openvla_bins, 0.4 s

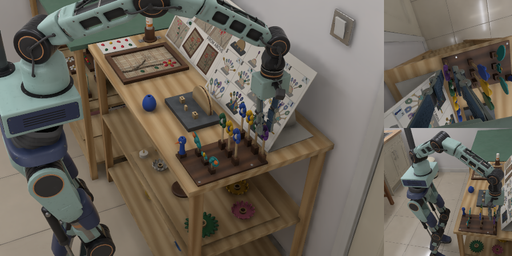R 219 -6 1533, -2 80 60, -90 25 -36, 24. Base. Camera 1066, 2 -79 -61

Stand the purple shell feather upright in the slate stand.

128 137 134 128 128 128 44 128 128 128
